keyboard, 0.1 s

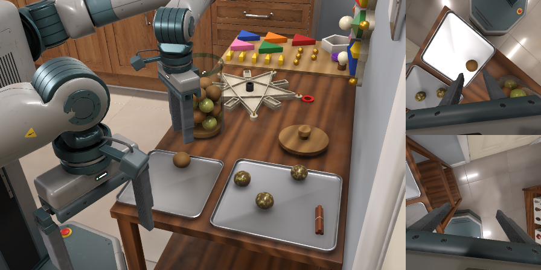R -159 470 401, 0 100 0, -67 0 -74, 128. L -74 535 801, -1 100 0, -46 0 89, 52. Base. Camera 636, -3 56 83, 100 5 0

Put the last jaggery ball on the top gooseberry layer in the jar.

L> f1
